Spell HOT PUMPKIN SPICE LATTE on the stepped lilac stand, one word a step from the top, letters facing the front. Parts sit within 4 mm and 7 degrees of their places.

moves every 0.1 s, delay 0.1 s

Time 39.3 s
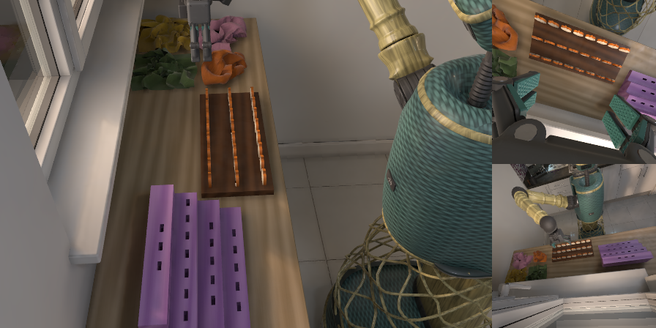C544 R470672542500600500510500401112e563619620

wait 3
Re499496501
Re499493502
Re498492502
R501501499e498492503
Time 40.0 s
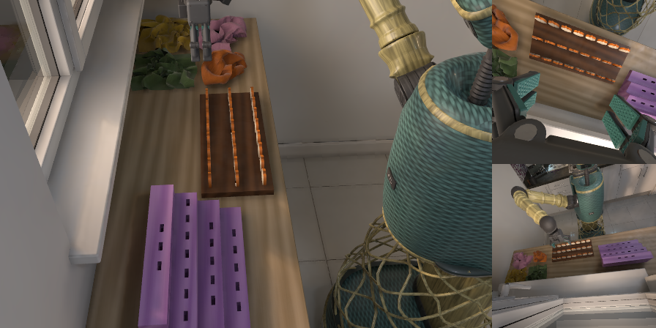C544 R470672543500600500510500400112e563617620

Re497490503
R500501499e497488503
Re497487503
Re497486503
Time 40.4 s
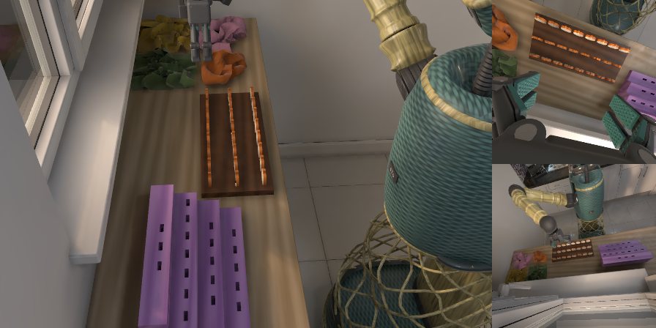C544 R471672543500600500510500401112e562613621

Re497486503
Re497486503
Re497486503
Re496486503
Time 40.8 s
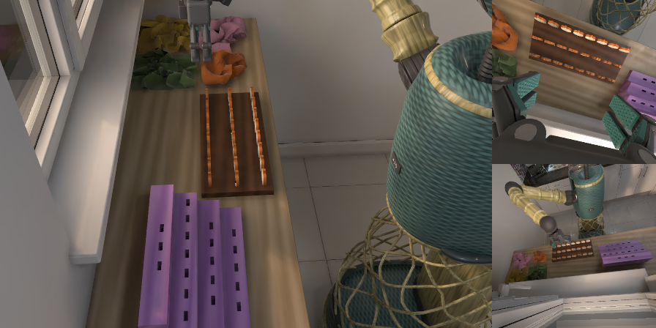C544 R470672542500600500510500400112e561607622

Re496485503
Re496485502
Re496485502
Re496485502
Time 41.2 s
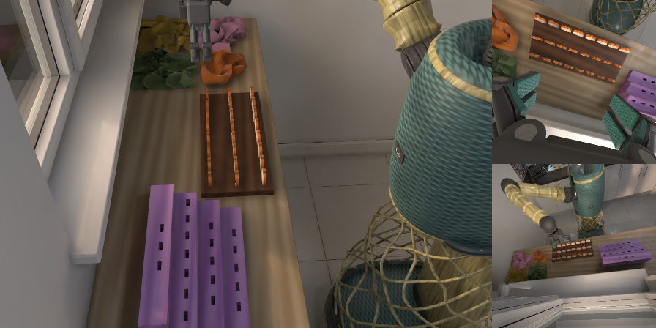C544 R470672542500600500510500400112e559600624

R500499499e496485502
R500499499e495486502
Re496488502
Re497490501
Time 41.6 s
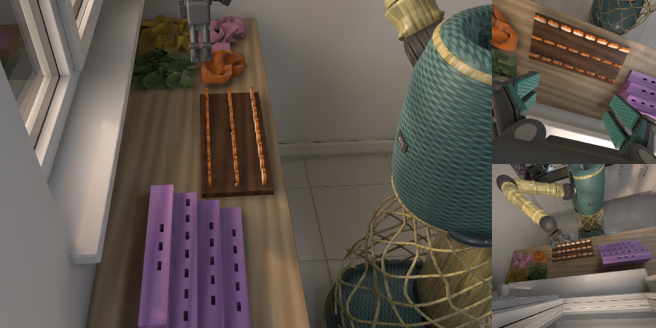C544 R470672542500600500510500400112e557594624

R501499500e498493501
Re499495501
hold
hold
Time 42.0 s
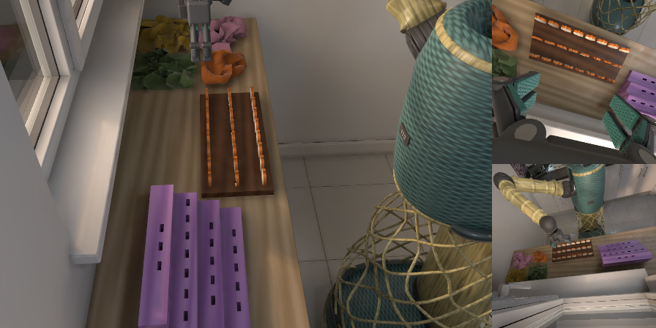C544 R471672542500600500510500400112e556591625

R500499499
hold
hold
R507504503500503501500
R515510507501506502500
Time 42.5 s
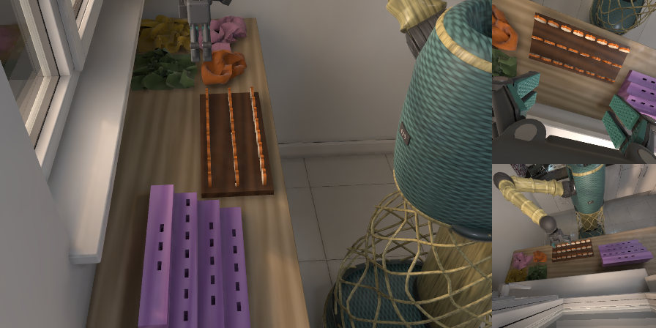C544 R471672542500600499510500400112e556591625

R525517512501510504500
R532522515501513505500e524507524
R537526517501515506500e527511528
R538527518501515506500e528512526
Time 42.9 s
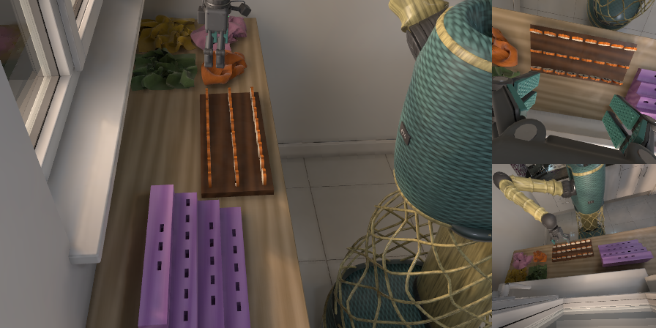C544 R482681548493600502493501400112e564592632

R538526518501515505500e528514525
R537525517501515505500e527516524
R535524516501514505500e524523525
R531522515501513505500e518537527
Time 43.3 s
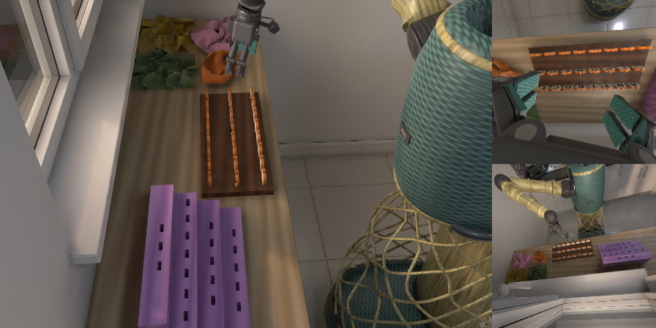C544 R498692556485599505470500404112e576599643

R524517512501510503500e512543526
R516512508501506502500e506538519
R508506504501503501500e502526511
R504502501e499516505
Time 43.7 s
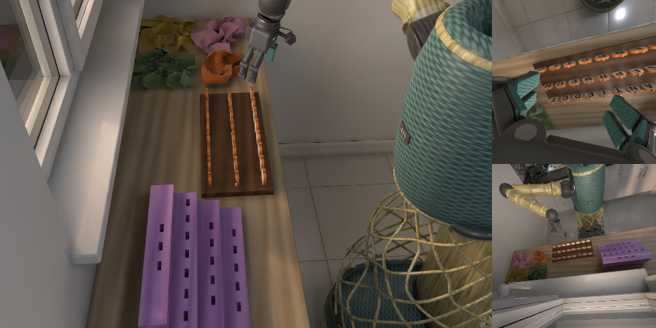C544 R507699560481598508459499409112e582615654

Re499507502
hold
hold
R500500499
hold
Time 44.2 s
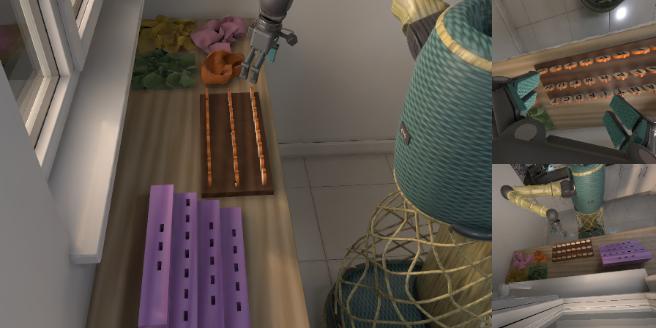C544 R508699561481598508458500409112e583619655

hold
hold
R500499499
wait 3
R496502506499505499460
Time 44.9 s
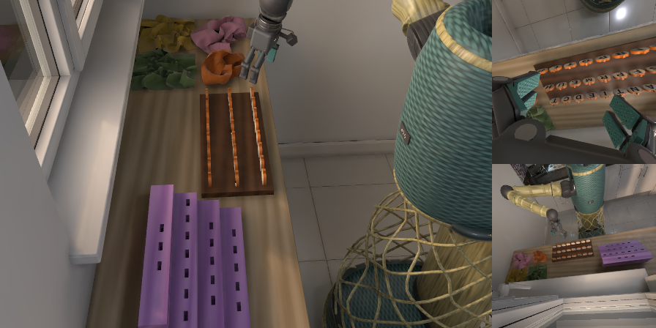C544 R508699561481598508458500409112e582619655

R491505513499510499460
R487508518498513498460
R486509521497516498460
R485509522497517498460e503513505
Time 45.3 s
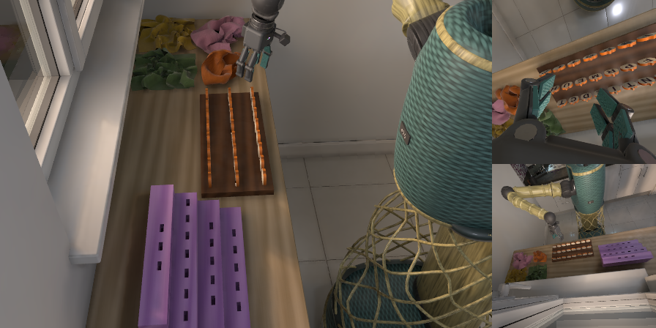C544 R504702567485599508444499417065e583621656

R485510522498517498469e502512505
R485512522498517498500e501512504
R485513521498517499500
R485513520498516499500
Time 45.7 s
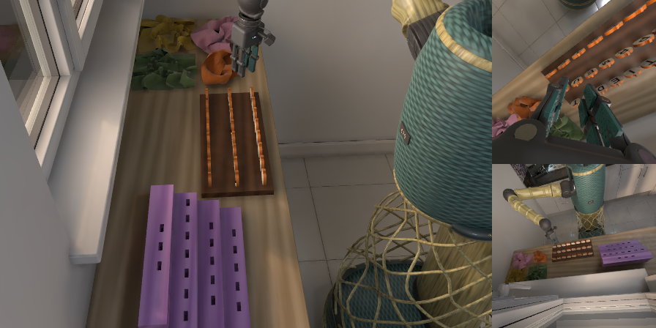C544 R497707577490599507425498434030e584627659

R486515520498516498500
R487517519497517498500
R487518518497517499500
R489520516498517499500
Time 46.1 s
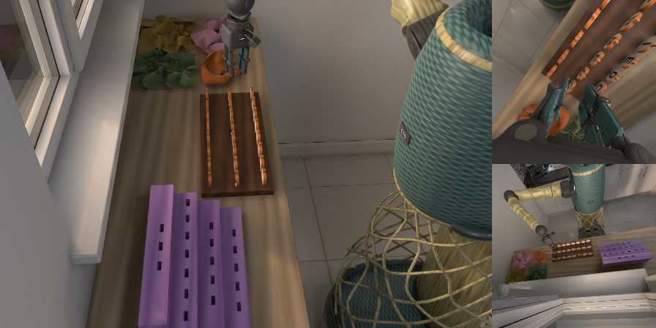C544 R491714586495600505411497455029e584630659

R491523514498517498500e495506500
R492524511498517498500e494507500
R494525508498516498500
R496523505498514499500
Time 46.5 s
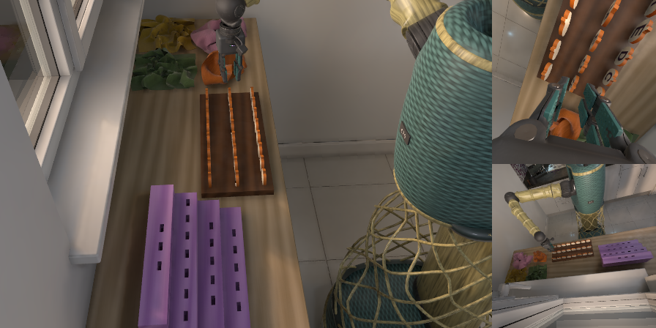C544 R488724592499600502402499479030e582633659

R498519502498511500500
R500511500499506500500
R501505499
hold
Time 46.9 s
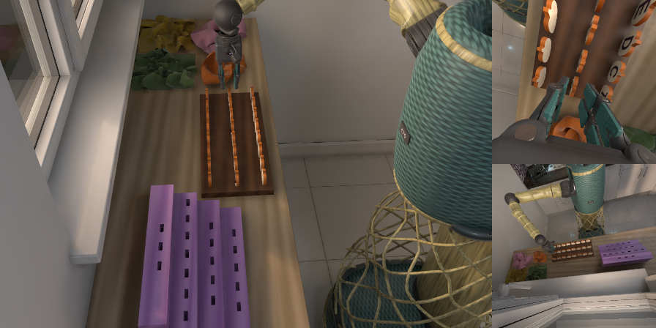C544 R487731593500600500400500492029e579633659

hold
hold
hold
R500508501
R500517501
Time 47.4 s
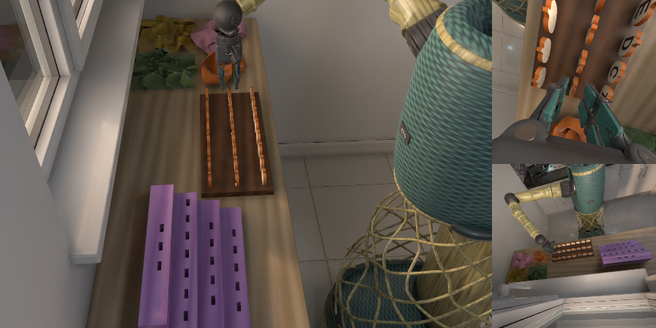C544 R487732593500600500400500492029e579633658

R500521501
R500521501e494506499
R500515501
R500510500
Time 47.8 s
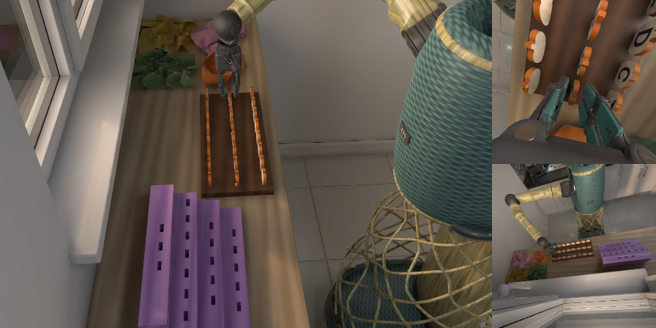C544 R487741593501600500400501492030e576634658

hold
hold
hold
R501500500500500500470
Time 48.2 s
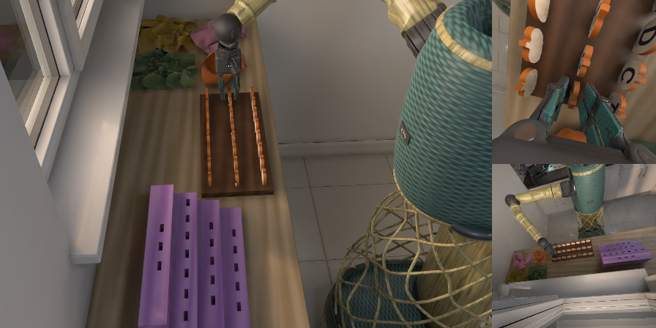C544 R487742593500600500400500492029e575635657

hold
R500499499
hold
hold
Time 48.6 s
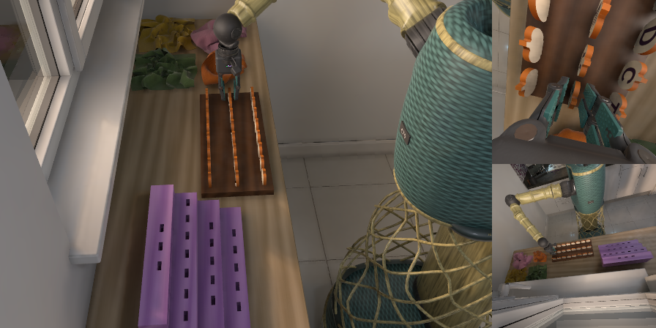C544 R487743594500600500400500492030e575635658

hold
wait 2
R500496499
R500489499
R501479499
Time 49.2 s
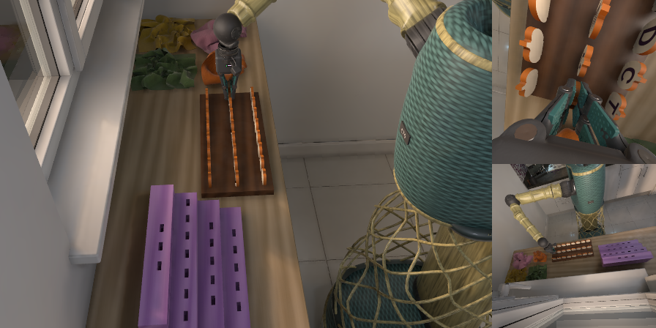C544 R487742593500600500400500492007e576635658

R501468499
R499465491e506493501
R496469477
R493476463
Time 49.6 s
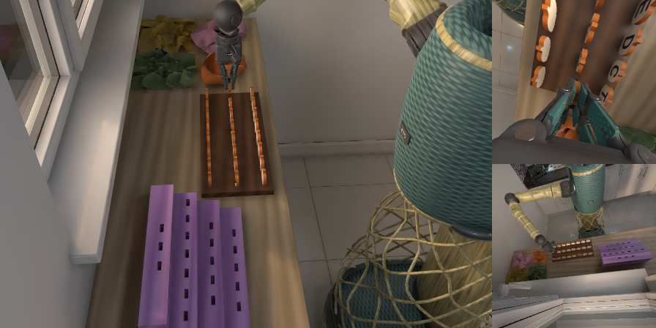C544 R487732593500600500400500492007e579633658

R492482452
R492487446e463469471
R492490445e462474469
R491492446e462478467
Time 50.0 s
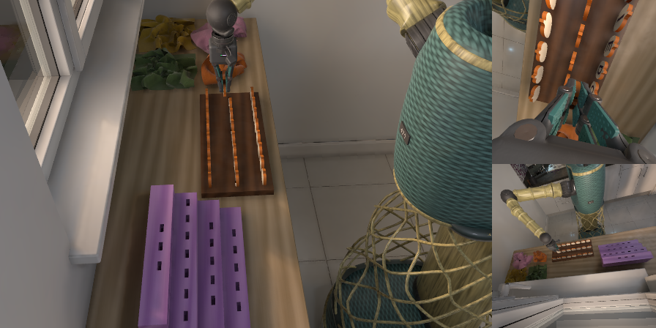C544 R483722573500600501400500492007e565619648

R490493446e463478465
R491493445e465480463
R491492445e467482462
R491492446e468485461
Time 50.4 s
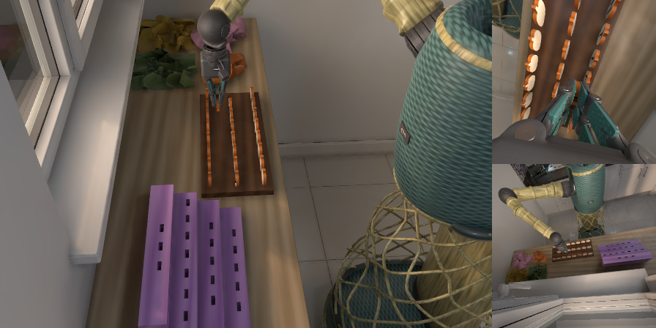C544 R479719550501600501400501492007e549609632

R490492446e469486460
R491493445e470488459
R490493445e472489458
R491493445499501501500e474491457
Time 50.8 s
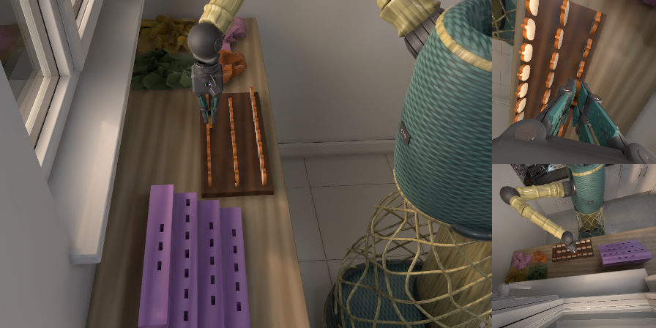C544 R475716527501600501400501492007e535602614

R491492446e476492457
R491492446e477494456
R490492446e479496455
R491493446e480498455
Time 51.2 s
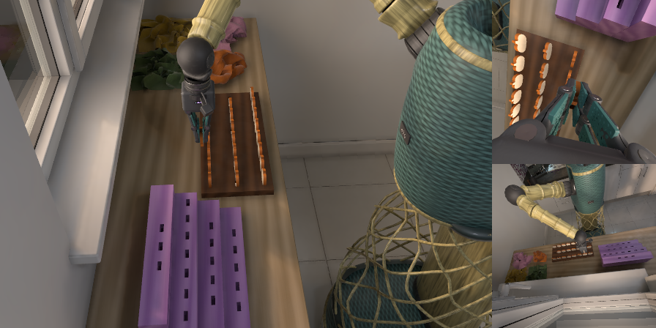C544 R471713503500600500400500493007e524598595

R491493446e482498455
R491493446e483499454
R491493445e485501454
R490492446e487502454
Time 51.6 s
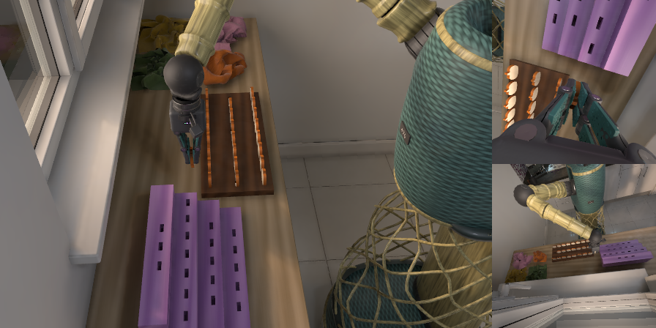C544 R466710480501600500400501493007e515598575

R491493447e488504454
R491492446e490505454
R491493446e491506453
R491493446e492507453
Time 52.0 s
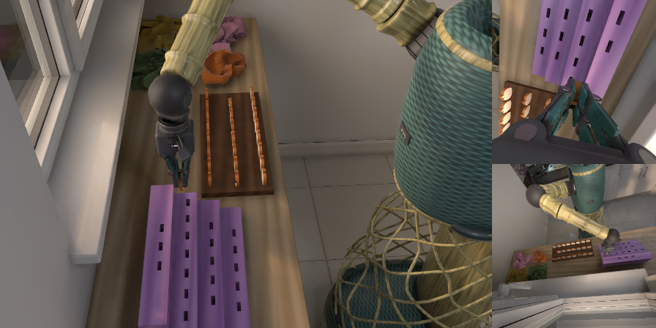C544 R462707456501600500400501493007e510599555

R491493446e494508452
R491494446500500501500e496510452
R492494446e497512451
R492496447e498514452
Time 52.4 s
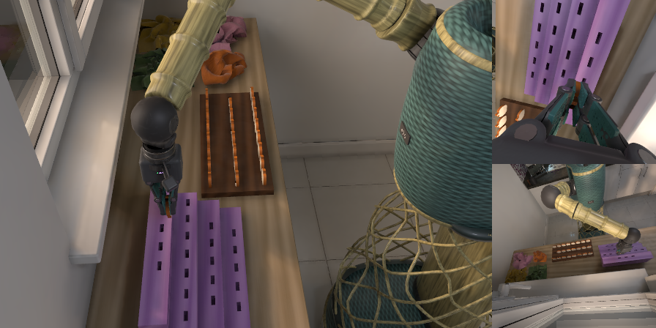C544 R458704433501600500400501493007e507603534

R492501450e499517454
R493506460e499517462
R495511474
R497512487
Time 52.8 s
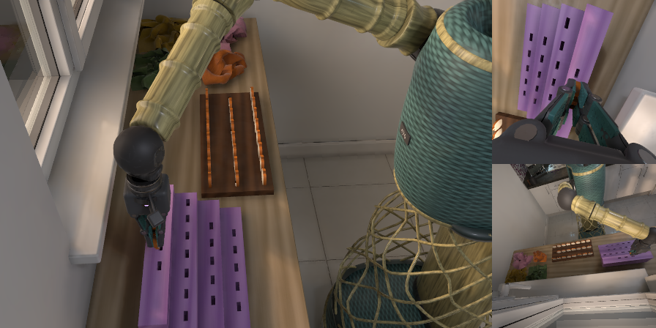C544 R454704412501600501400501493007e506610514

R499509496
R500505500
R500504501
R500503501
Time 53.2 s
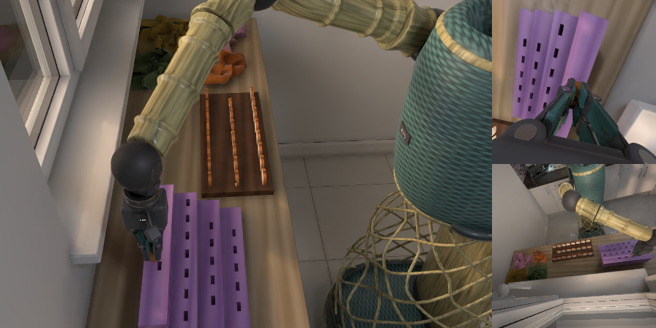C544 R453708408500600500400500493007e505613510

R500502501
hold
hold
hold
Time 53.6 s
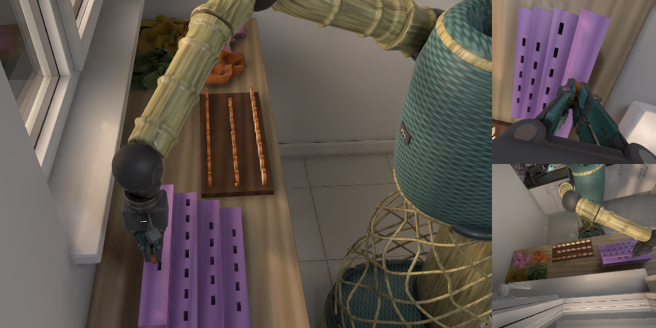C544 R453709408500600500400500493007e505613510

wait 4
R501501500
R501502500
R502503500
R502504499
R502504499
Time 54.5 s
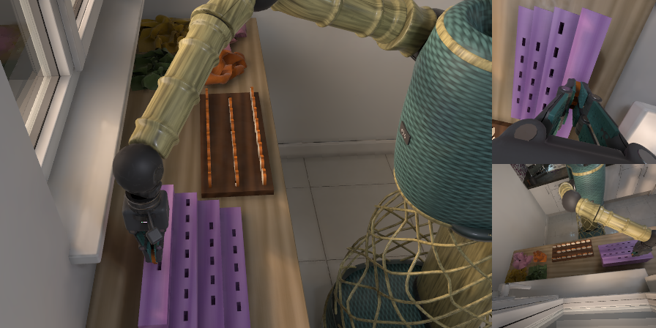C544 R454710409500600500400500493007e505613510

R502504499
R502504499
R502504499
R502504499
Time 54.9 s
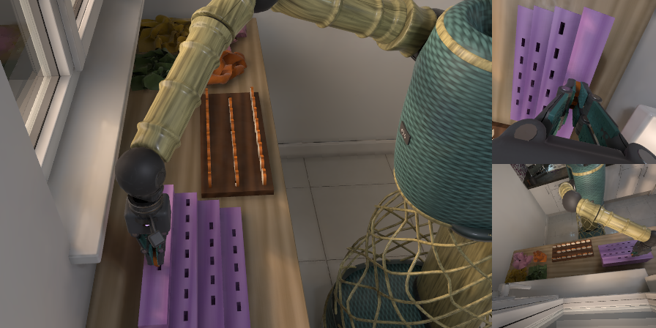C544 R455712408500600500400500493007e505614510

R501505499
R500505500e498505501
R500505500e497506502
R501505500
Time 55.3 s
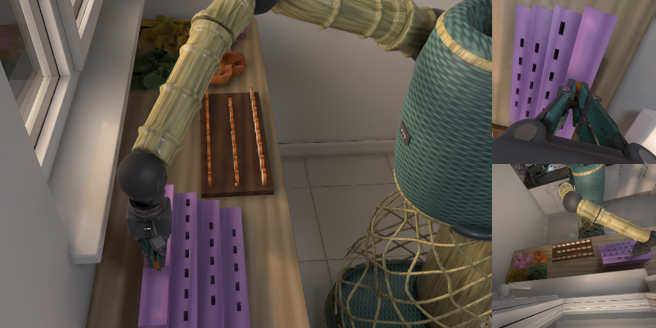C544 R455714408500600500400500493007e505615510

R501505500
R500506500
R500505500
R500504500
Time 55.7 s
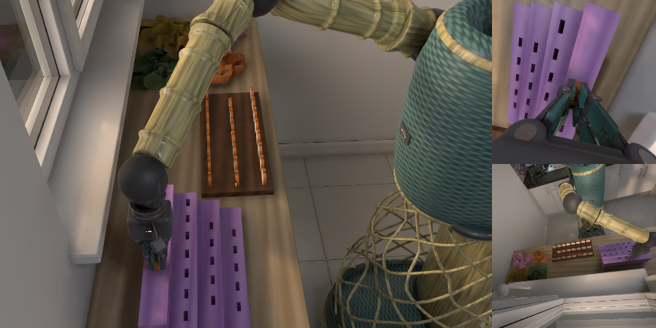C544 R455716408500600500400500493007e504616510

hold
hold
hold
R500499500500500500514
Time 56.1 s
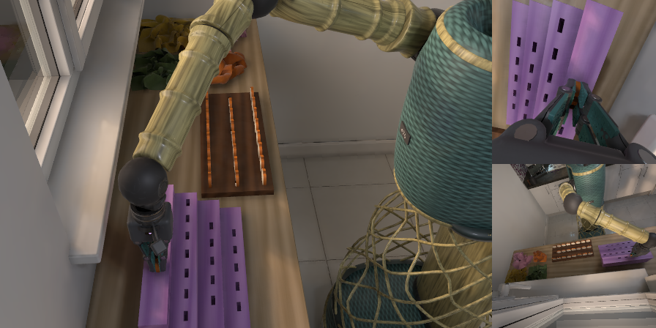C544 R455717408500600500400500493007e504617509

hold
hold
hold
R500495500
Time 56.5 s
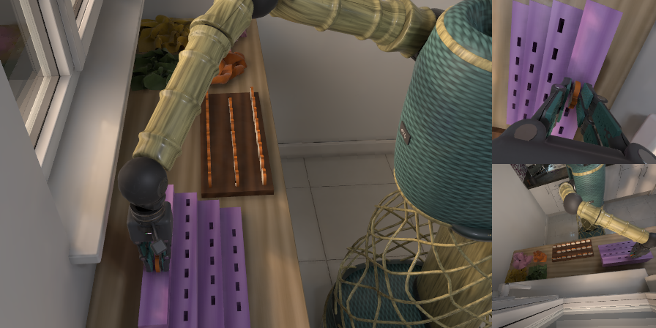C544 R455717408500600500400500493021e504617509

R500485500
R502477503
R505474510e503485514
R508479522500500500509e502482526
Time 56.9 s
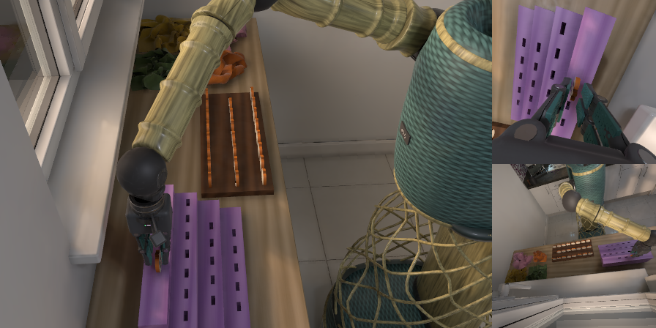C544 R455710409500600500400500493021e505613510

R512488538e502479538
R517497548e502480546
R519503551e503483548
R518506551e504485546
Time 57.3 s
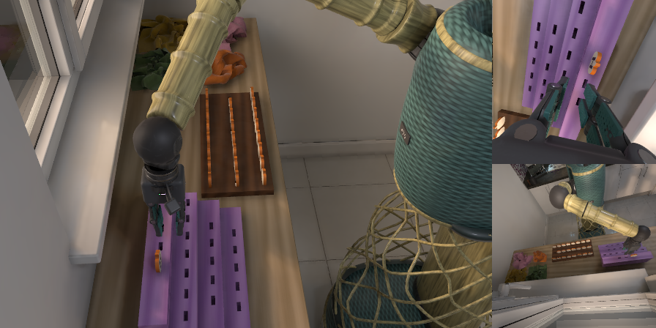C544 R461706425499600500400499493030e506605526

R518507551e505487545
R518507551e507488545
R519508551e508490544
R518507551e509492544
